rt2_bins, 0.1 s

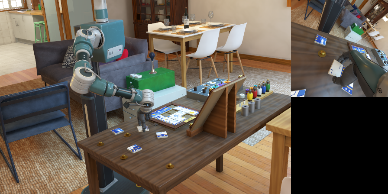R 377 -135 841, 0 -1 -100, -71 71 -1, 50, tips 15 15 124, 24 80 126, 7 80 125, -10 43 56, -22 42 51. Base. Camera 1354 -1438 1605, -55 76 -34, 82 56 -7

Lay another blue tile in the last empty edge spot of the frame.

0 134 148 128 128 128 112 161 128 128 128 128 128 128 128 128 128 128 128 128 128 128 128 128 128 128
